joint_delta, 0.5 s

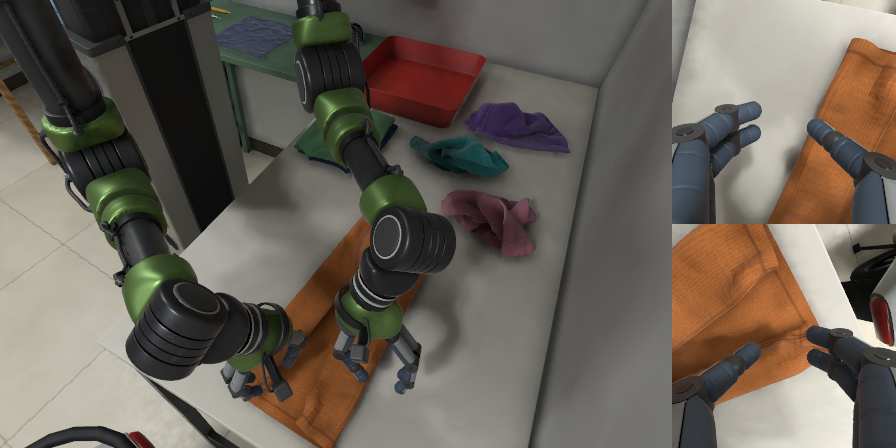R joints 18 -7 109 41 -99 97, 425 -255 70, 0 0 -100, -30 -96 0, 40, tips 0 -29 145, 12 28 146, -12 28 146. L joints -35 26 67 28 -91 52, 558 -160 79, 40 -18 -90, -86 -42 -30, 40, tips 0 29 145, 12 -28 147, -12 -28 147. Torso joints 696. Base. Camera 636 -367 659, -41 51 -76, 78 62 0

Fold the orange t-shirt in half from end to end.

R508492498503454432499t500500500i500500500m500500500 L486522450572606707501t500500500i500500500m500500500 B500500500
